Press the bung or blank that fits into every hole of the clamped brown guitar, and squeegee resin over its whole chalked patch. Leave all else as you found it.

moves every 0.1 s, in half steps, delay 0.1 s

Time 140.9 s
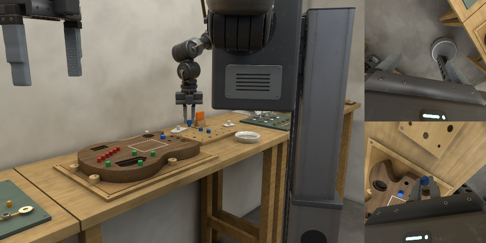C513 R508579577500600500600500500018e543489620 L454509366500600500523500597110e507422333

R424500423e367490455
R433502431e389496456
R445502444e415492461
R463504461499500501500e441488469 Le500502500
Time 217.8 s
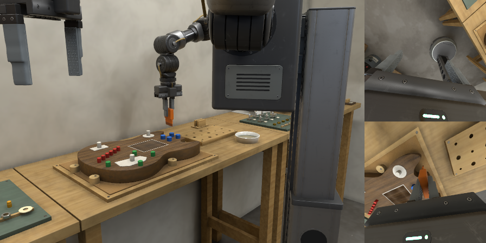C513 R487572586500600499587500549015e533480618 L454508366500600500523500597110e506422333

R550498614501546501500
R552500614501546501500
R552500614501546499500
R551500612501544499500
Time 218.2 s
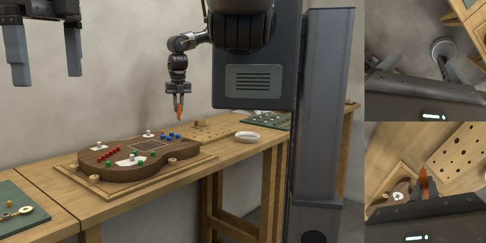C513 R497572609500600499598501519015e553484621 L454509366500600500523500597110e506423333

R550500614501544499500
R551500615503546500500
R550500614501546499500
R551502615501546499500
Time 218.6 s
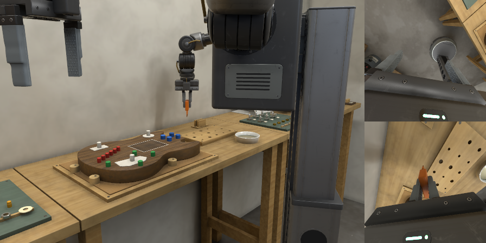C513 R507572631500600499599500489015e564486621 L454509366500600500523500597110e506423333

R550504614500544500500
R548508612503544500500
R546516609503546500500
R537528590503546500500
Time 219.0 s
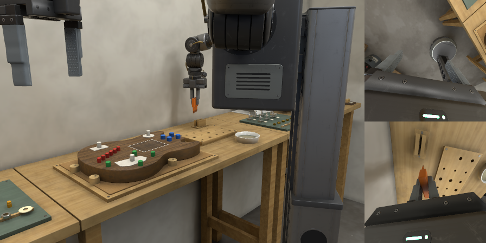C513 R518573654500600499591500459015e565487621 L454509366500600500523500597110e506423333

R528540568501544499500e453506504
R512544538501536499500e462510499
R502538517501528499500e473508500
R499522501501516501500
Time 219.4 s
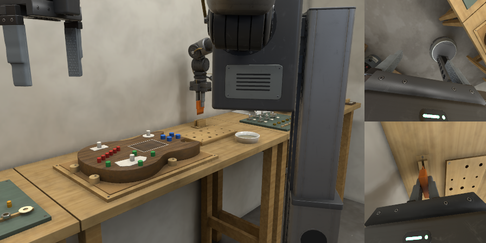C513 R524580668500600499575499434015e557488621 L454509366500600500523500597110e506423333

R499508499
hold
hold
hold
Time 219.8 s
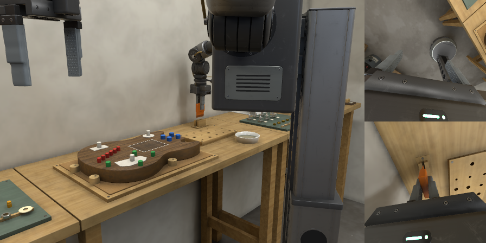C513 R524583668499600500570500429015e557489621 L454509366500600500523500597110e507423333

R500510500500500497500
R500522500
R500536500
R500542500
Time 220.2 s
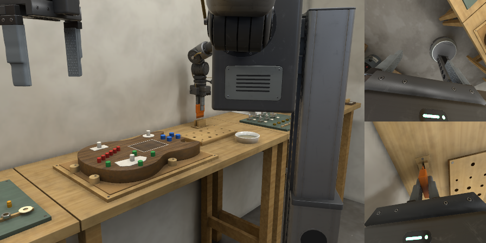C513 R524585668500600500570499429015e555490621 L454509366500600500523500597110e507423333

R500540500
R500532500
R500522500
R500512500
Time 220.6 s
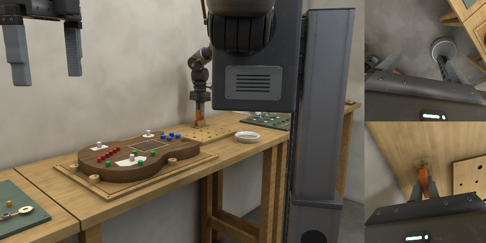C513 R524592668501600500570499429015e552493621 L454509366500600500523500597110e507423333

hold
hold
R500500500
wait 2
R500500500501500499521
hold
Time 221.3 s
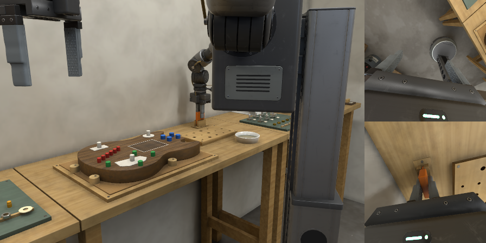C513 R524594668500600500570500429015e552494621 L454509366500600500523500597110e507423333

hold
hold
hold
hold
R500490500
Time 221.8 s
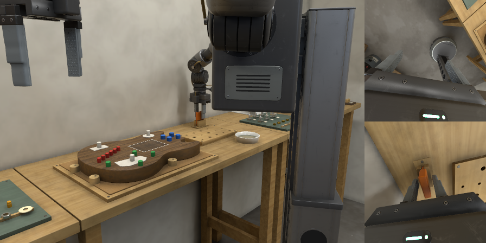C513 R524595668501600500570500429036e552494621 L454509366500600500523500597110e507423333

R500474500
R500454500
R501438499
R502424493500500500524
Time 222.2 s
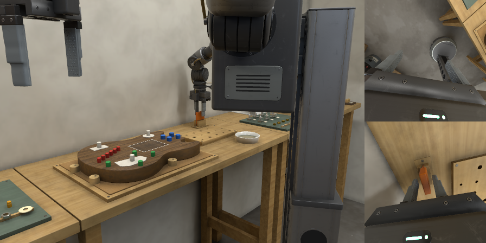C513 R524590668501600500570500429036e553492621 L454509366500600500523500597110e507423333

R507416483
R512416468
R522428449
R523454445499500501500
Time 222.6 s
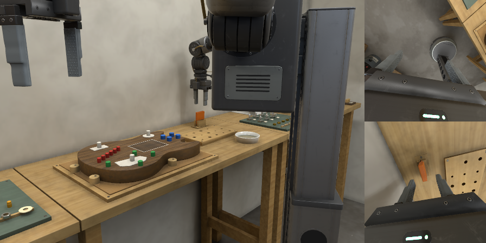C513 R525574665501600501570500429060e563487621 L454509366500600500523500597110e507423333

R517478459
R510494475e523500496
R504496483e514498498
R504494486e516498497
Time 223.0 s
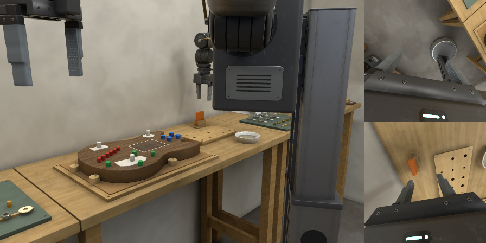C513 R528568657500600500570500429060e574488620 L455509366500600500523500597110e507423333

R505496485e513490497 Le500500500
R508496485e514490495
R511498479e517490495
R510496475e520490496 Le501498501
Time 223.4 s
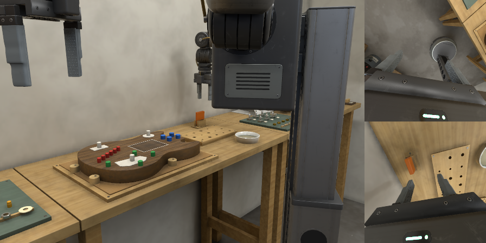C513 R529567654500600500570500429060e576487620 L454509366500600500523500597110e506422333

R507496478500500500500
hold
R502500496
hold
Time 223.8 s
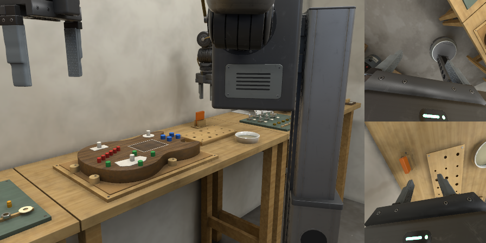C513 R531567650500600500570500429060e580486619 L454509366500600500523500597110e506422333

hold
hold
hold
hold
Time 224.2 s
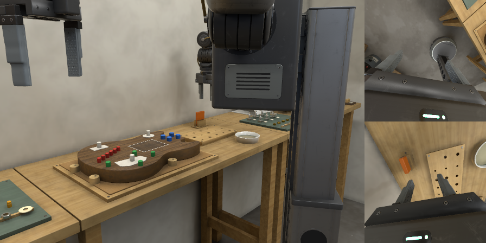C513 R531567650500600500570500429060e580486619 L454509366500600500523500597110e506422333

hold
hold
hold
hold
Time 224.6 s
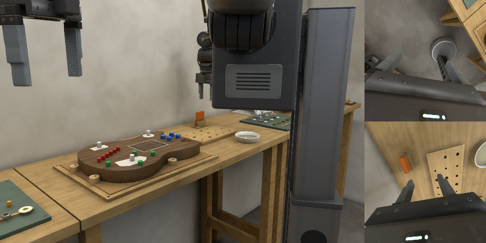C513 R531567650500600500570500429060e580486619 L454509366500600500523500597110e506422333

hold
hold
hold
hold
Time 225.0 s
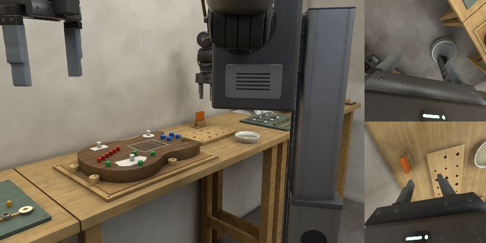C513 R531567650500600500570500429060e580486619 L454509366500600500523500597110e506422333

done
